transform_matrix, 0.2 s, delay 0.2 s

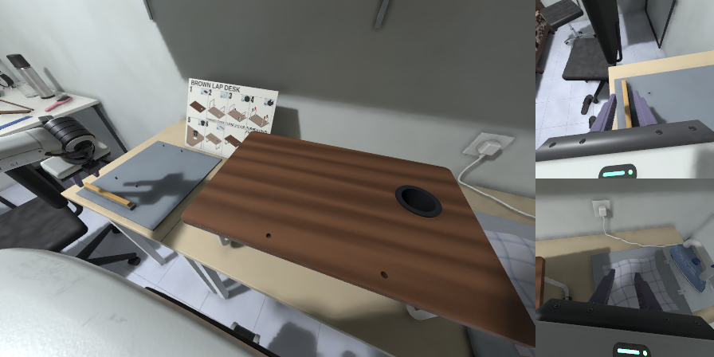R 476 -465 279, 61 -22 -76, -35 -94 0, 45. L 309 734 95, 1 64 -77, 100 -2 0, 39. Base. Head 22 45. Camera 146 31 502, 66 27 -70, 38 -93 0
right matrix: 0.709 -0.349 0.613 0.476 -0.268 -0.937 -0.224 -0.465 0.652 -0.005 -0.758 0.279; gripper: 0.045
left matrix: 0.013 1.000 0.012 0.309 0.766 -0.017 0.642 0.734 0.642 0.001 -0.767 0.095; gripper: 0.039
base: 0.000 0.000 0.000
head: 0.385 0.778

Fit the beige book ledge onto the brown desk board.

right matrix: 0.709 -0.349 0.613 0.475 -0.268 -0.937 -0.224 -0.465 0.652 -0.005 -0.758 0.279
left matrix: 0.013 1.000 0.011 0.310 0.765 -0.017 0.644 0.739 0.644 0.000 -0.765 0.057
head: 0.384 0.778
